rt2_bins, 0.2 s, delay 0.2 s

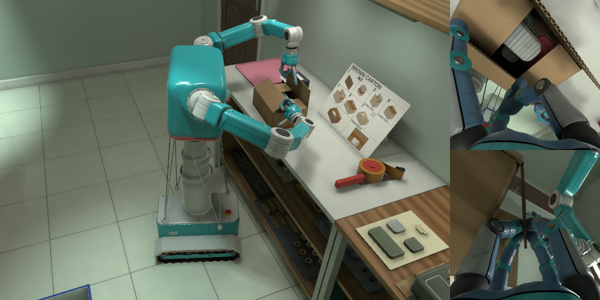R 428 -17 140, -25 97 1, 24 6 97, 1, tips 0 -7 122, 7 0 122, 0 8 122, -7 0 123. L 459 116 210, 0 0 -100, 97 25 0, 0, tips 0 -20 90, 80 0 120, 0 -5 118, -90 0 113. Base. Camera 20 -1609 1112, 6 79 -61, 100 -6 2

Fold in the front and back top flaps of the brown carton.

0 128 128 128 128 128 128 255 128 128 128 128 128 128 128 128 128 128 128 128 131 126 128 128 128 140 207 128 159 152 104 128 129 128 93 137 159 128 134 128 128 128
